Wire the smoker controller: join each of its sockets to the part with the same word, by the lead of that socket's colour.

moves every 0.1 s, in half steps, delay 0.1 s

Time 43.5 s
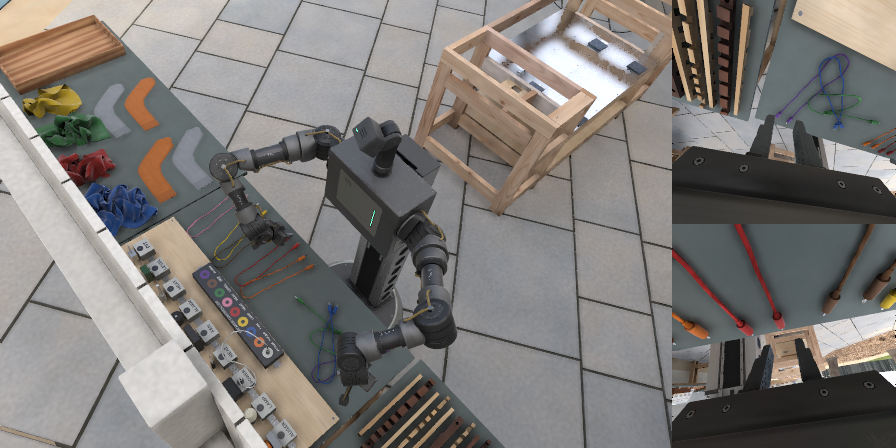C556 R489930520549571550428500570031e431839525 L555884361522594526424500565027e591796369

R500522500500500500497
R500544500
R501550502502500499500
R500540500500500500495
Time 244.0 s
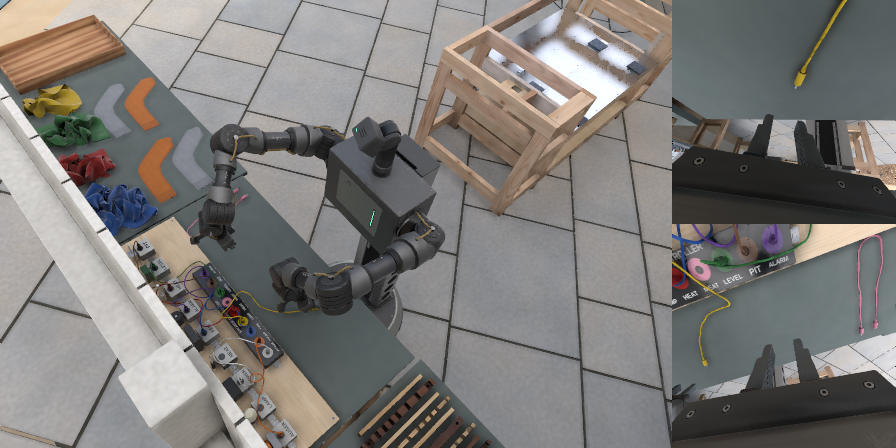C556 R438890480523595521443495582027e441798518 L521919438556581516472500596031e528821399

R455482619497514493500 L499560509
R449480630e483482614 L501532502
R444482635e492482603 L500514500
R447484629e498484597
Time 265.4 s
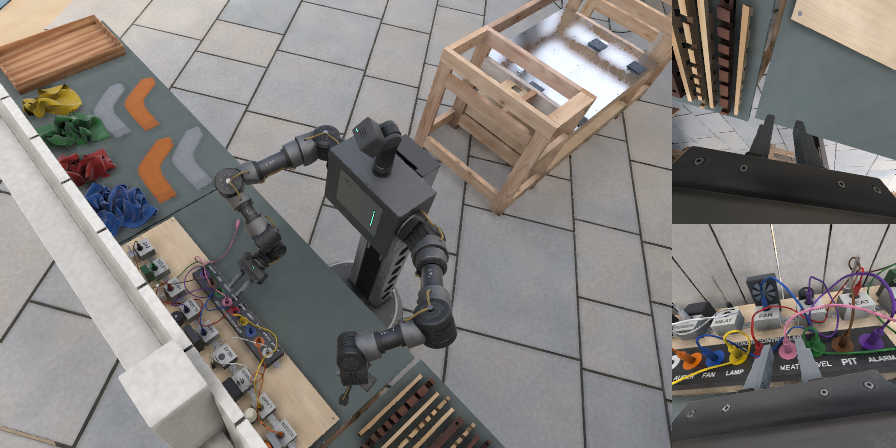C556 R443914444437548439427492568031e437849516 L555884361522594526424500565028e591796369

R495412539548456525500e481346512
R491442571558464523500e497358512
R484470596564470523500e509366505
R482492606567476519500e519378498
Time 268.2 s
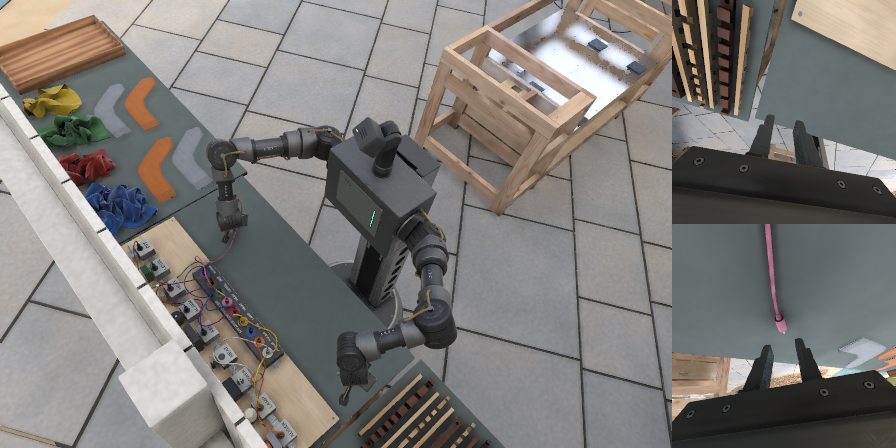C556 R436930534502581559400500503031e430825529 L555884361522594526424500565028e591796369

R497540499500500500497
R497548499
R499542498
R500528500
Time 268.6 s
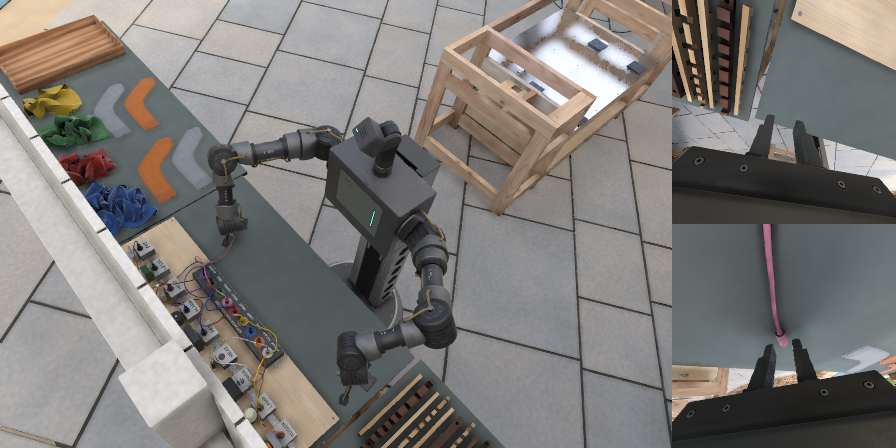C556 R435937534502581559400500504024e430831528 L555884361522594526424500565028e591796369

R502516499
R500508500498500501500
R500502500
hold
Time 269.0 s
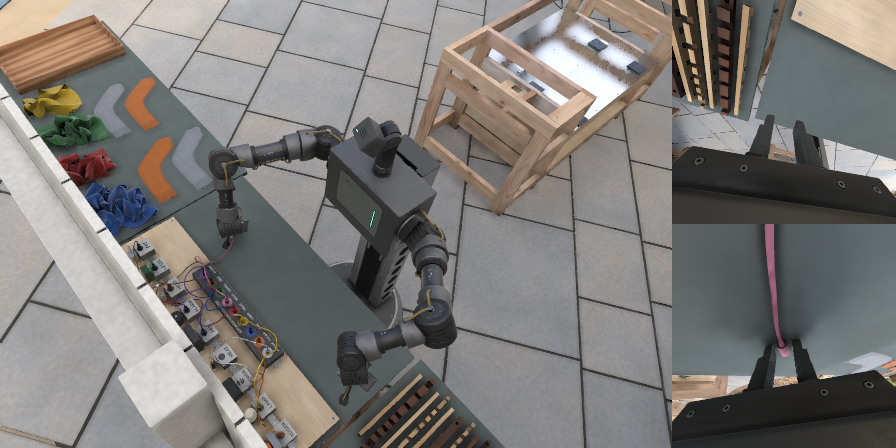C556 R435940534502581559400500503024e431834527 L555884361522594526424500565028e591796369

R500500500500500500476
hold
hold
hold
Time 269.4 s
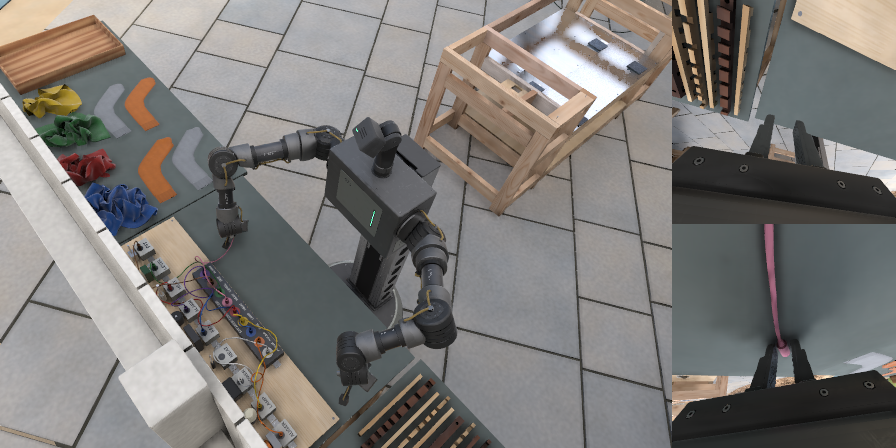C556 R435940534502581559400500503014e431834527 L555884361522594526424500565028e591796369

hold
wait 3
R502478488
R502452475498500501500
R505418455493504503500
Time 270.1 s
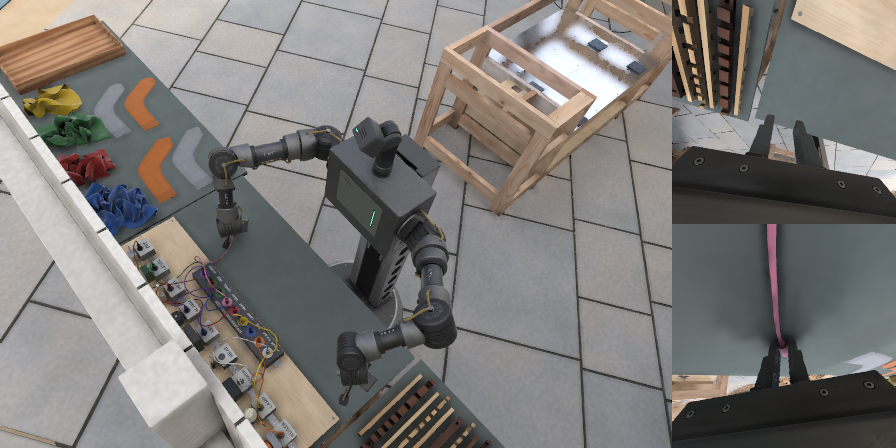C556 R435939534502581559400500503012e431833527 L555884361522594526424500565028e591796369

R506396443487506506500
R507374430483508507500
R507362421481510510500e519382509
R506356417477510512500e533366506
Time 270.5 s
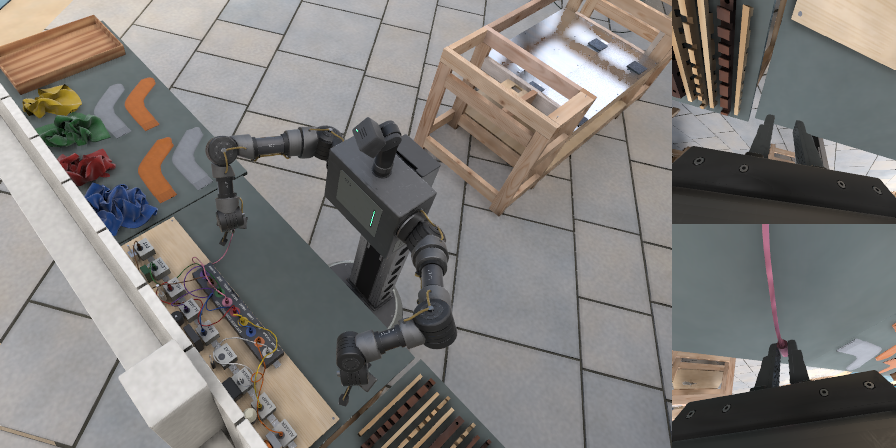C556 R436920523501585552400497507012e431817529 L555884361522594526424500565028e591796369

R508356416475510513500e540370511
R508356416474512511500e541386519
R507356414472514512500e549390518
R505360411471514513500e558394512
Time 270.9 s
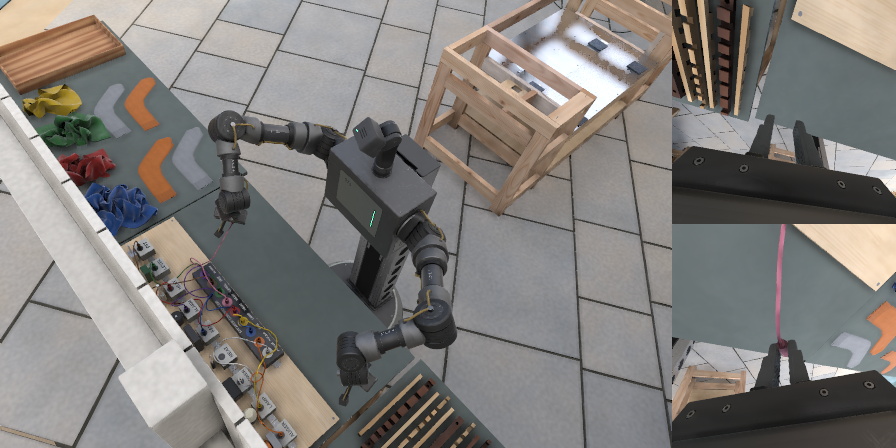C556 R438892506496593537402490515012e438792531 L555884361522594526424500565028e591796369

R504366403469512513500e559408505
R507374388469512513500e555430492
R507386375470514515500e553446475
R509404363468514516500e549464457
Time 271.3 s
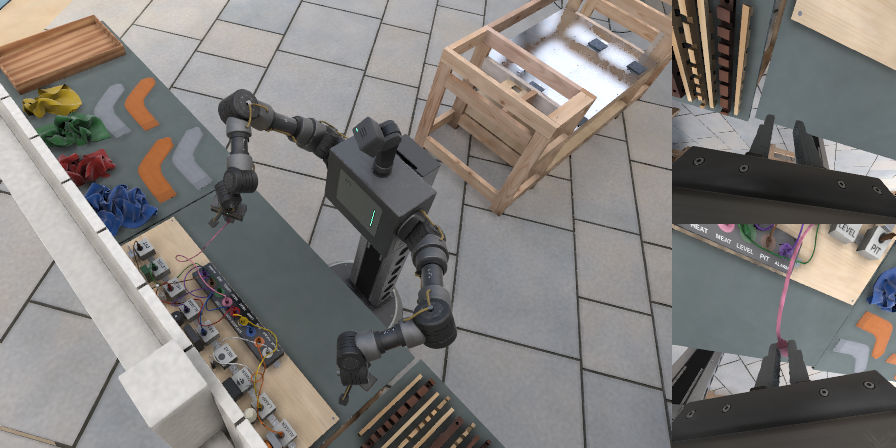C556 R439865487490598518405486526012e449774532 L555884361522594526424500565028e591796369

R509418353466514517500e548476445
R509434344466514517500e548488429
R510444339466514517500e550498418
R511452337465514515500e552508413
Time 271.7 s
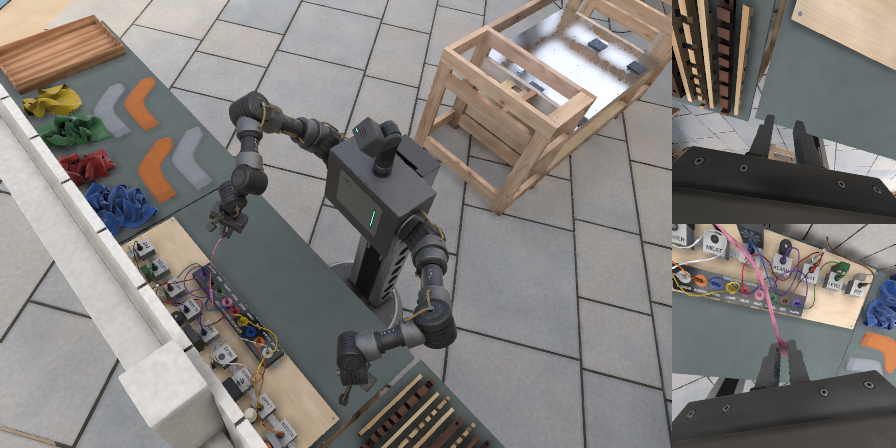C556 R440848458480598498410483539012e460768521 L555884361522594526424500565028e591796369

R511454332465514515500e558516408
R510460330466514517500e560530401
R509470333466514517500
R505504339466514517500
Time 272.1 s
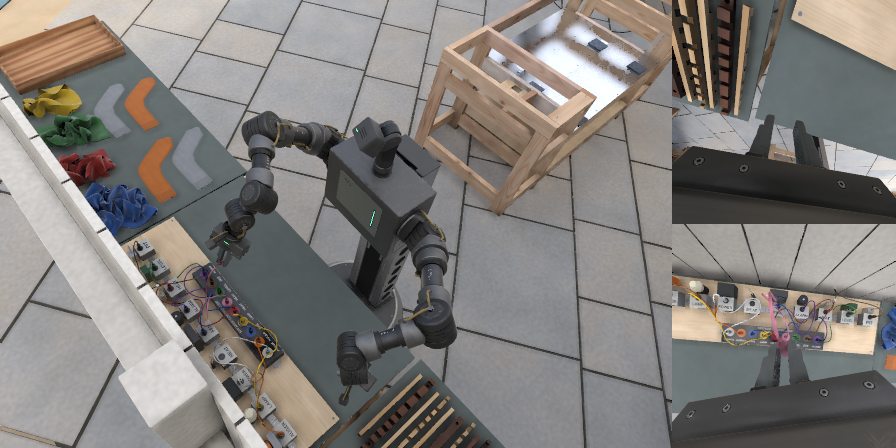C556 R443838426470593479416484552012e471771503 L555884361522594525424500565028e591796369

R501542350466514517500
R495594382468514518500
R490632420468512516500
R486656456470512515500
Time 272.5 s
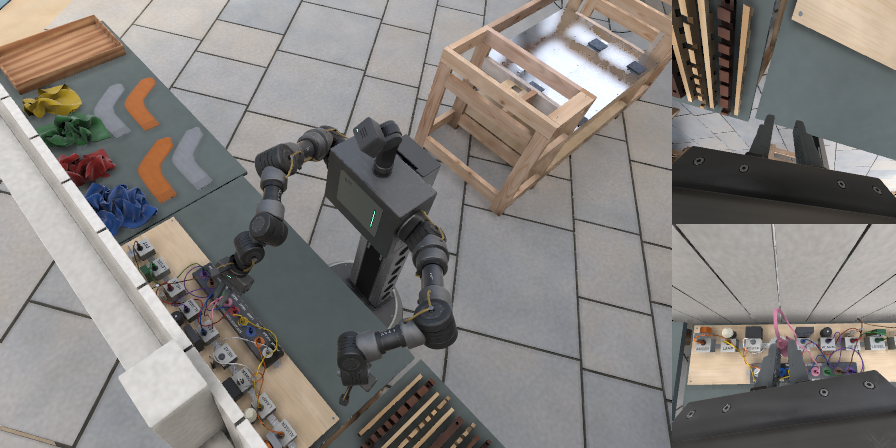C556 R444844397457583464423488563012e480785484 L555884361522594526424500565028e591796369

R483662481471510513500e440602487
R485668491473510514500e445618489
R485666491475510513500e453638487
R488666488476510510500e468648487
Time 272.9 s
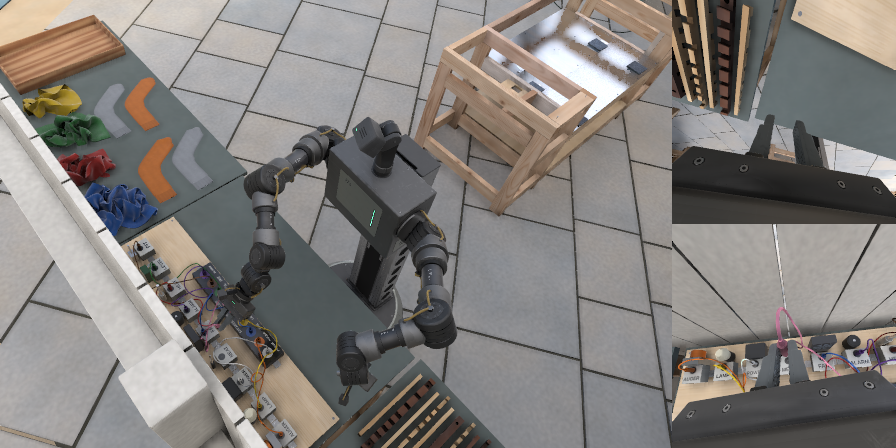C556 R441875391447570452429494570012e470805481 L554884361522594526424500565028e591796369

R485664491478510509500e479654492
R487644495486506508500e490636498
R490614498492502506500e501608502
R493576499e505572502
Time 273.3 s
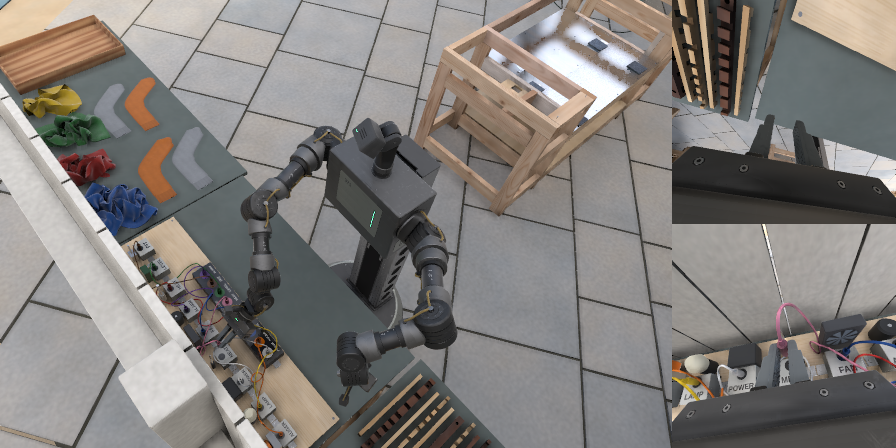C556 R439906388440560447434500575012e467833478 L555884361522594526424500565028e592796369

R498546501
R498518501500500500500
hold
hold
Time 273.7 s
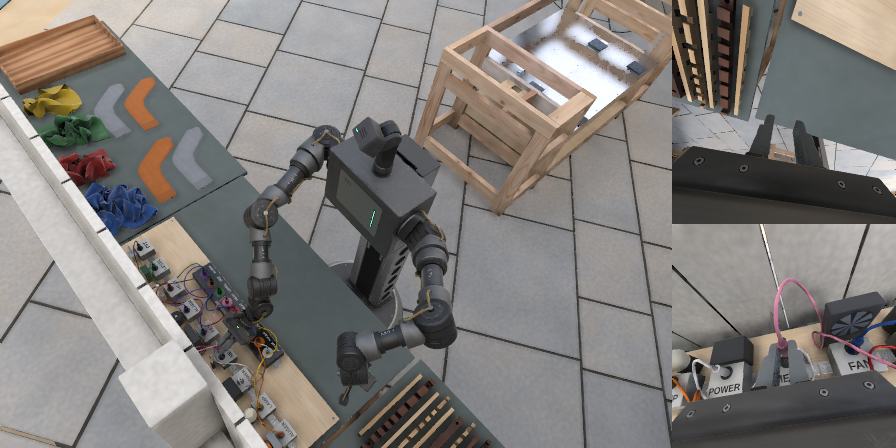C556 R438916387439558446434500575012e468843479 L555884361522594526424500565028e591796369

hold
hold
R505512496
R508522492e510530498
R508526494e507536501
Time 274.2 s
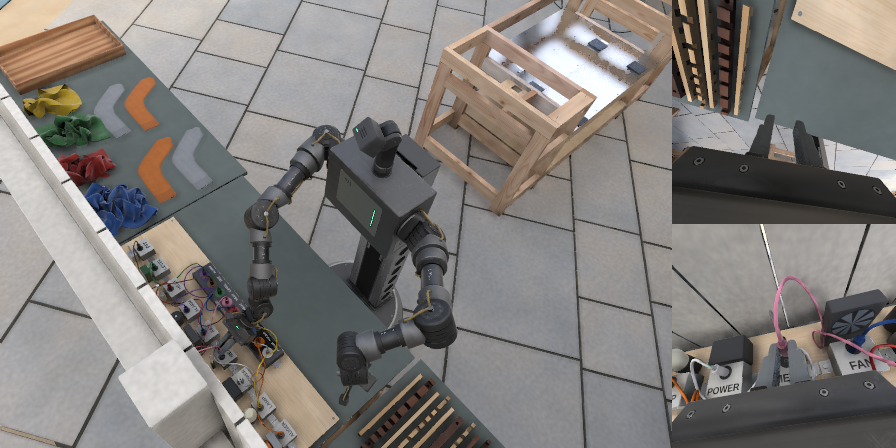C556 R438918387439558446434500575012e468844478 L555884361522594526424500565028e591796369

R504520498e502524504
R500514500e503512501
R498510501e506508498
R500510500
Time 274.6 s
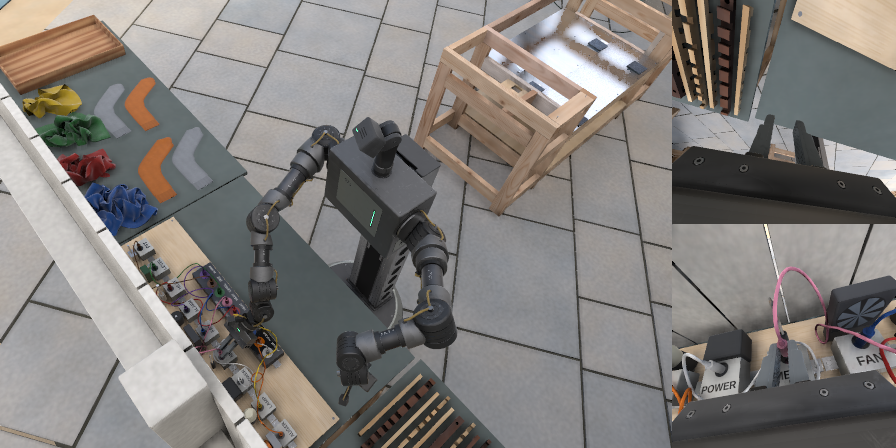C556 R438922387439558446434500575012e469849479 L555884361522594526424500565028e591796369

R500510500
R501510502
R501510502
R501510502
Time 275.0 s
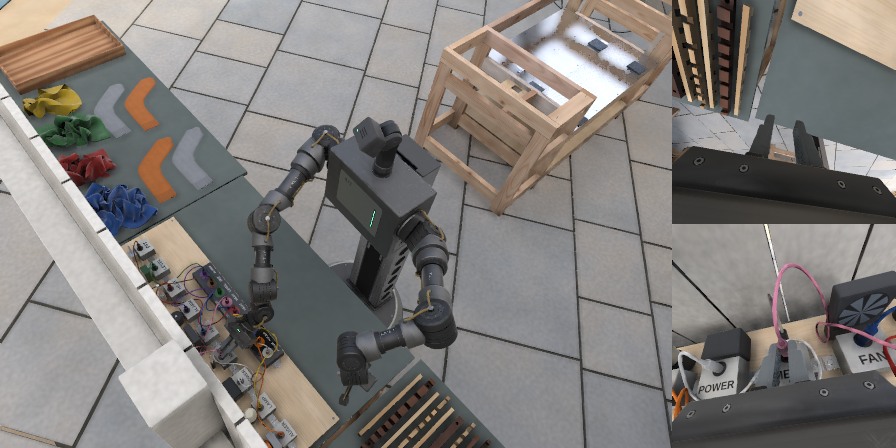C556 R439923386439558446434500575012e470850479 L555884361522594526424500565028e591796369

hold
R500508500502500499500
hold
R501504502
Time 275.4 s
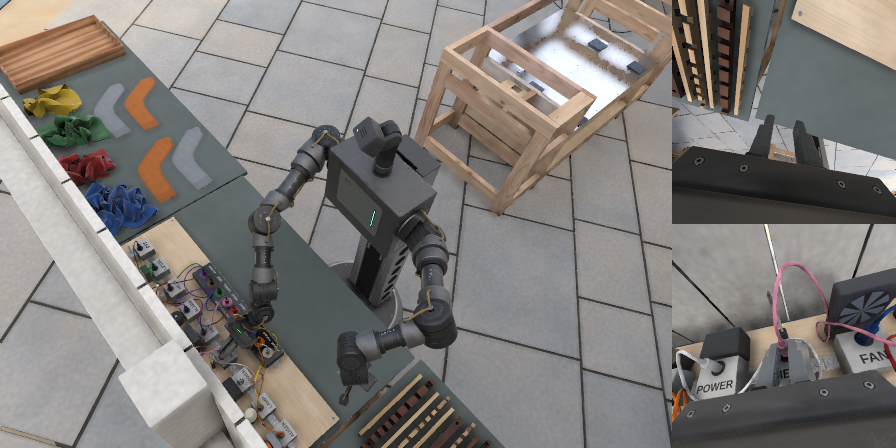C556 R439924386439558446434500575012e470851478 L555884361522594526424500565028e591796369

hold
R501508502
R501516502
R501522502503500497500e503520503
R501530502e504526505
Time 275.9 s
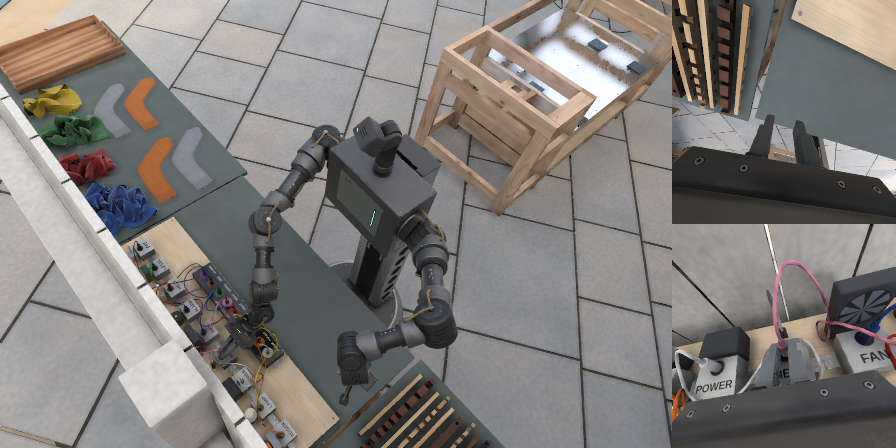C556 R439924386438557446434500575012e470851478 L555884361522594526424500565028e591796369

R501534502e504526505
R501536502505498496500
R501532502
hold
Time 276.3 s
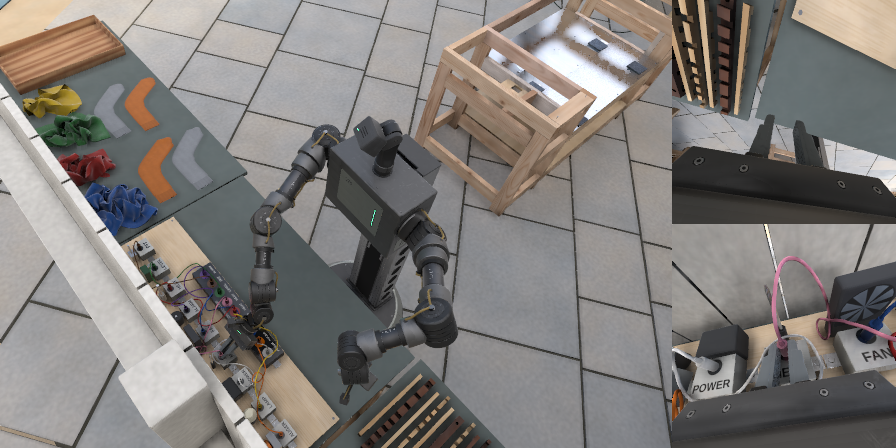C556 R439926386439558446434500575012e471854479 L555884362522594525424500565028e591796369

R501526502503500497500
R501514502502500499500
R501506502
R501502502500500500500
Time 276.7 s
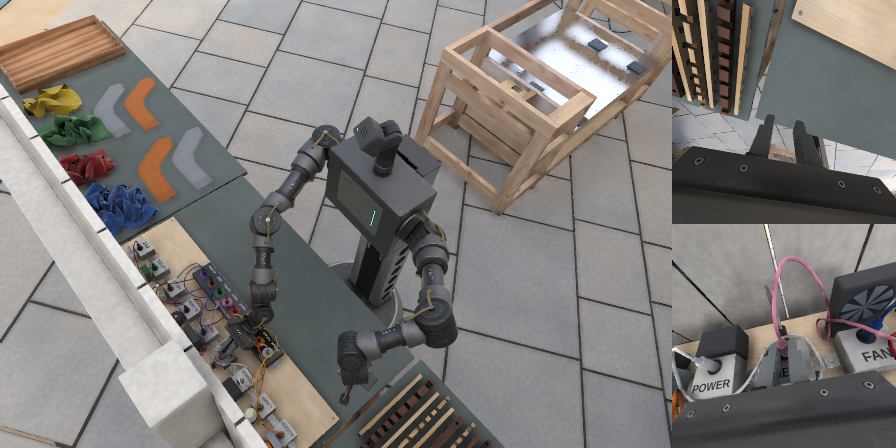C556 R439926386439558446434500575012e470854479 L555884361522594526424500565028e591796369

hold
R501500502
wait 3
R501498502
hold
hold
R501498502500500500515
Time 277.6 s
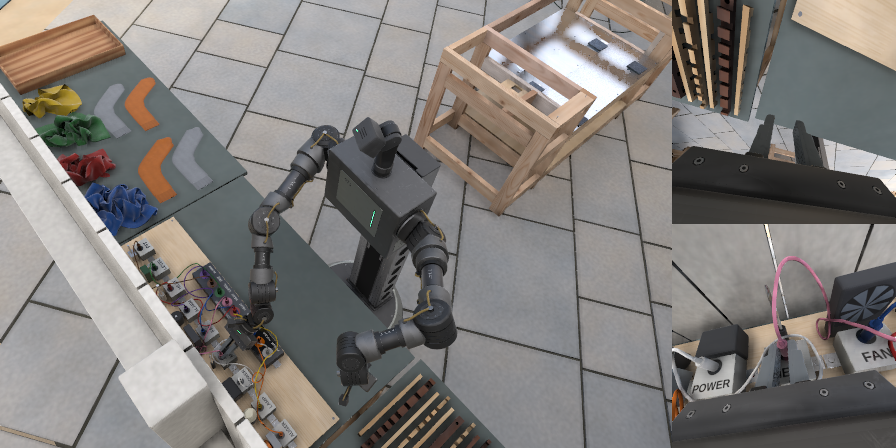C556 R439926386439558446434500575012e470853479 L555884361522594526424500565028e591796369

hold
hold
hold
R505492507
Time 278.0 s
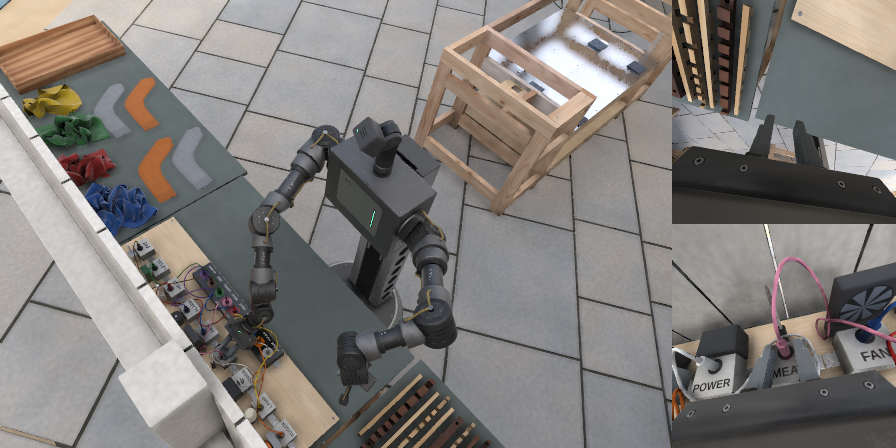C556 R439925387439558446434500575027e470853479 L555884361522594526424500565028e591796369

R518476516
R531452526
R539426535
R539398540
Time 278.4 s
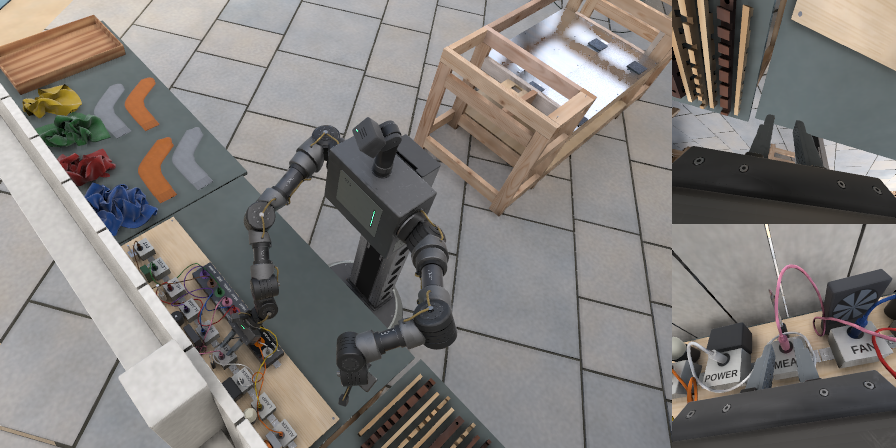C556 R443919390439558446434500575027e466849481 L555884361522594526424500565028e591796369

R535378542
R525372553500500500539
R514378574e463422531
R506398586e470404530
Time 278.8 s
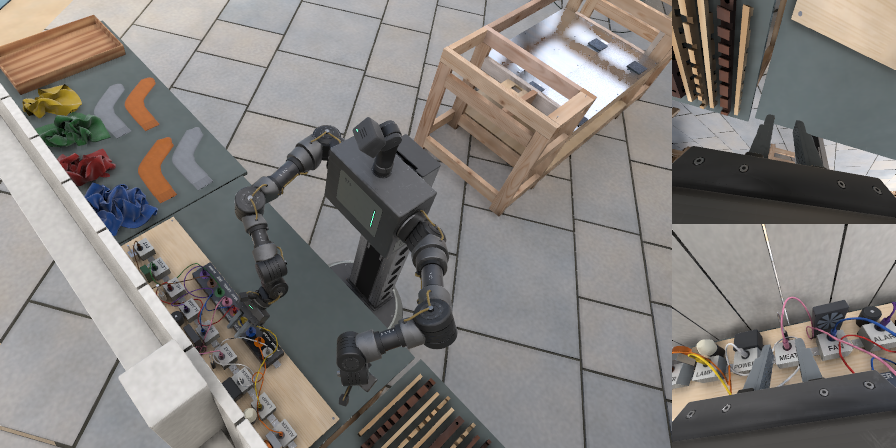C556 R449896400439558446433501575038e458838486 L555884361522594526424500565028e591796369

R499422585501502502500e481400526
R498448566e492412521
R497470543e497440514
R499488522e501470506
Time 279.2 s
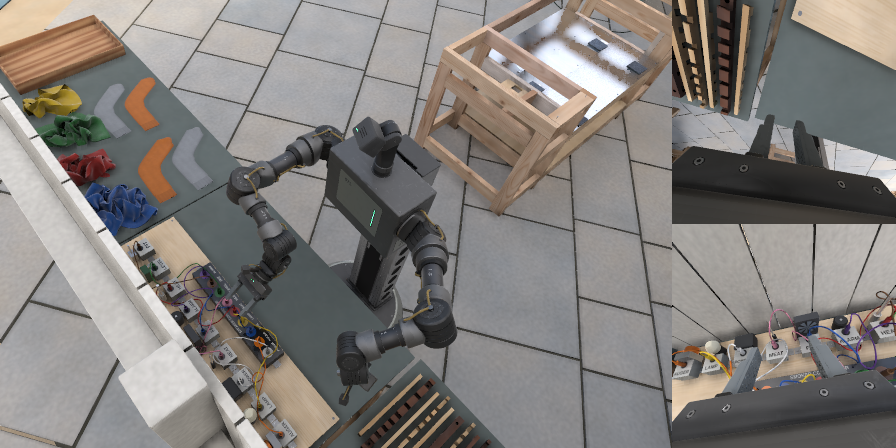C556 R450882414439557445433500575066e453820491 L555884361522594526424500565028e591795369

R498496510e501488502
Re502494499
hold
hold
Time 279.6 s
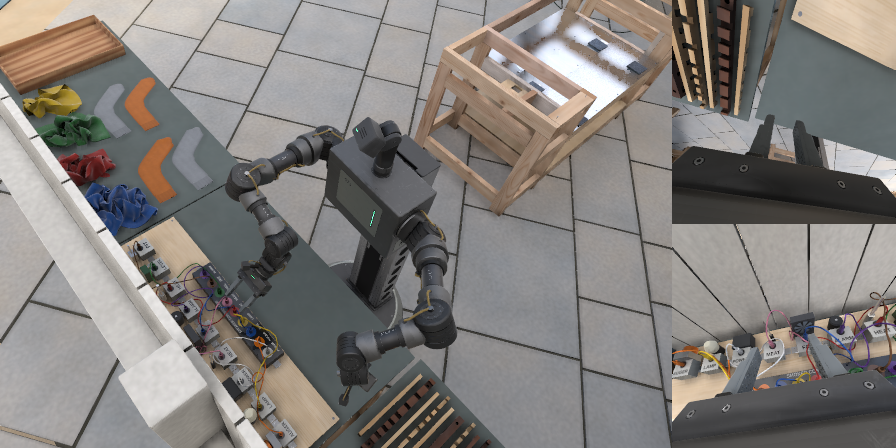C556 R449881416439558446434500575066e453816492 L555884361522594526424500565028e591796369

hold
hold
hold
hold
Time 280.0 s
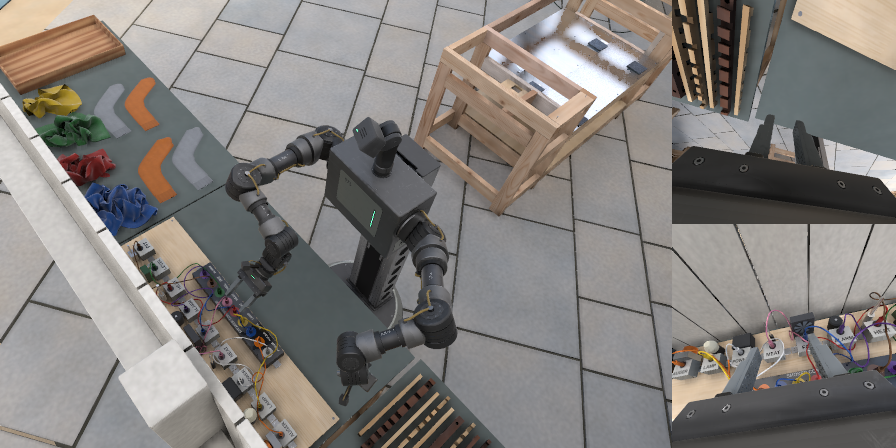C556 R450881416439558446434500575066e453816492 L555884361522594526424500565028e591796369

hold
hold
hold
hold
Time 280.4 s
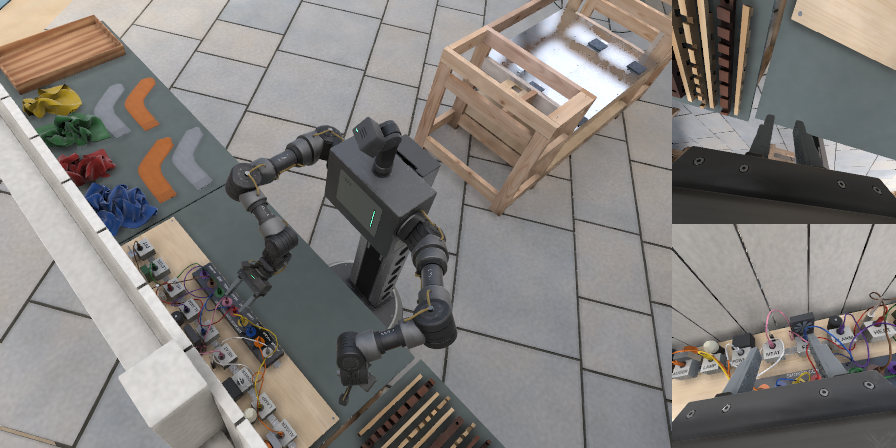C556 R449881416439558446434500575066e453816492 L555884361522594526424500565028e591796369

done
